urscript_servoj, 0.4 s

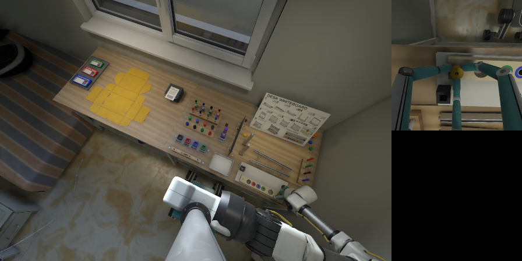R joints 8 89 -66 122 49 -45 -11, 262 -470 50, 0 0 -100, 48 88 0, 21, tips 0 -16 199, 15 8 199, -14 8 200. Torso joints 502. Base. Camera 24 11 1255, 33 16 -93, 42 -91 -1
servoj([0.1425, 1.5512, -1.1506, 2.1211, 0.8494, -0.7800, -0.1903])
rq_move(225)
set_thumb([0.000, -0.016, 0.199])
set_index([0.015, 0.008, 0.199])
set_middle([-0.014, 0.008, 0.200])
set_torso([0.502])
set_base([0.000, 0.000, 0.0000])

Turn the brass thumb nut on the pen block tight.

servoj([0.1170, 1.5531, -1.1282, 2.1240, 0.8369, -0.7770, 0.8906])
rq_move(247)
set_thumb([0.000, -0.008, 0.196])
set_index([0.004, 0.004, 0.195])
set_middle([-0.004, 0.001, 0.196])
set_base([0.000, 0.000, -0.0002])
